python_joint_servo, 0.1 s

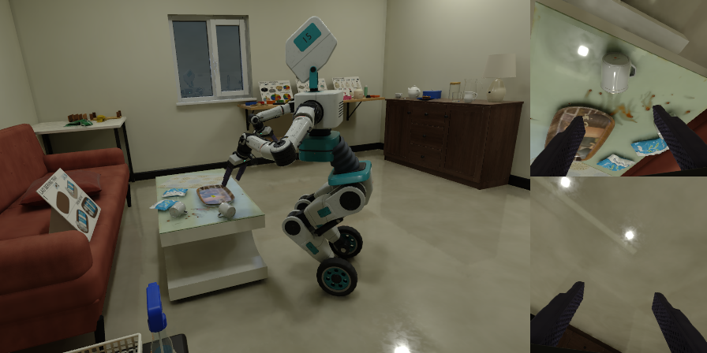R joints 86 44 -98 87 -99 115 -28, 423 -378 241, -35 -49 -80, 91 -37 -17, 90. L joints 6 69 -20 131 52 -65 30, 435 282 206, 50 -18 -85, 31 95 -2, 90. Torso joints 123. Base. Camera -275 1697 685, 34 -90 -28, -94 -34 -5
right.servo_j([1.498, 0.764, -1.715, 1.520, -1.736, 2.006, -0.494])
right.gripper.move(0.090)
left.servo_j([0.108, 1.208, -0.351, 2.285, 0.899, -1.131, 0.522])
left.gripper.move(0.090)
torso.move(0.123)
base.move(0.000, 0.000, 0.000)

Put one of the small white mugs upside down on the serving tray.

right.servo_j([1.498, 0.764, -1.715, 1.521, -1.736, 2.006, -0.493])
left.servo_j([0.082, 1.226, -0.376, 2.312, 0.790, -1.086, 0.454])
